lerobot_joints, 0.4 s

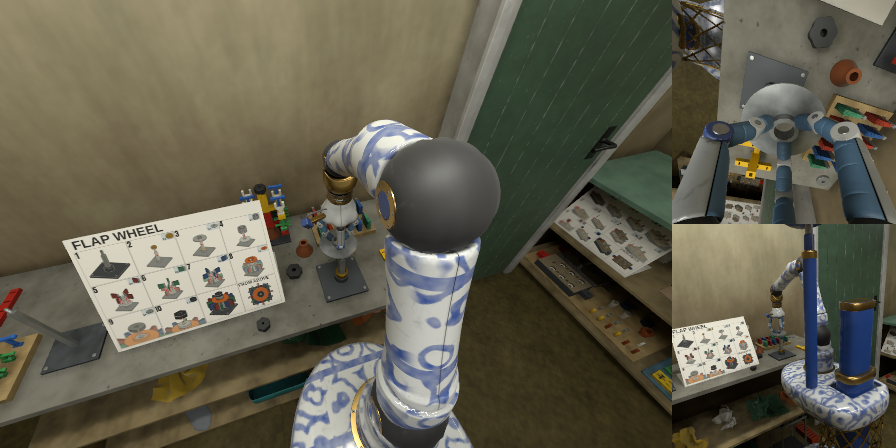R joints 2 10 -1 111 1 58 9, 454 -15 158, 1 1 -100, 98 -21 1, 26, tips 0 -21 145, 19 11 146, -18 10 145. Torso joints 522. Base. Camera 17 127 688, 67 -21 -71, -30 -96 0
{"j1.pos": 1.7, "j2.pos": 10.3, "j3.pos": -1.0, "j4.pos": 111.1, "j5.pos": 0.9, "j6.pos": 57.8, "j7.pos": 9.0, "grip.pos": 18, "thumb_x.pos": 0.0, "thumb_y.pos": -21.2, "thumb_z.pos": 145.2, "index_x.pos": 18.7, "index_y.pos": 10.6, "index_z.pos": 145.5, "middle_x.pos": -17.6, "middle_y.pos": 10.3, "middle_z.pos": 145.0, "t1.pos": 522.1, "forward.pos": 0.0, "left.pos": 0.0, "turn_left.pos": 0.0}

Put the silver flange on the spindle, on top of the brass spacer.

{"j1.pos": 2.1, "j2.pos": 7.4, "j3.pos": -1.3, "j4.pos": 117.1, "j5.pos": 1.0, "j6.pos": 55.3, "j7.pos": 8.2, "grip.pos": 8, "thumb_x.pos": 0.0, "thumb_y.pos": 4.8, "thumb_z.pos": 130.2, "index_x.pos": -13.6, "index_y.pos": -8.7, "index_z.pos": 121.6, "middle_x.pos": 12.6, "middle_y.pos": -7.6, "middle_z.pos": 123.0, "t1.pos": 522.1, "forward.pos": 0.0, "left.pos": 0.0, "turn_left.pos": 0.0}
